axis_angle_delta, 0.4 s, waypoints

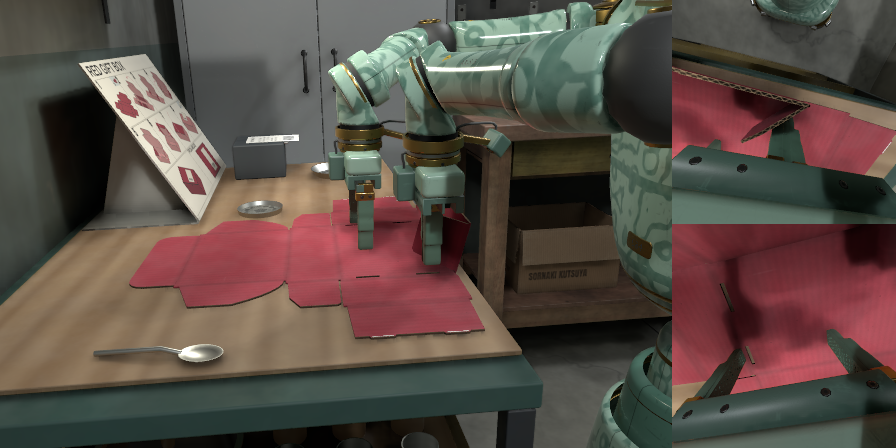R 549 -71 884, 2 0 -100, -1 100 0, 109. L 476 80 895, -1 -6 -100, -1 100 -6, 0. Base. Camera 627 739 1163, -5 -95 -32, -100 7 -4

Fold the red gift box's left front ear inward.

right position: -0.3 0.1 -1.3; rotation: -0.71 0.47 0.53 0.9; gripper: 11.0
left position: -2.3 -2.8 -0.1; rotation: -0.98 -0.18 -0.01 2.8
base: 0.0 0.0 0.0
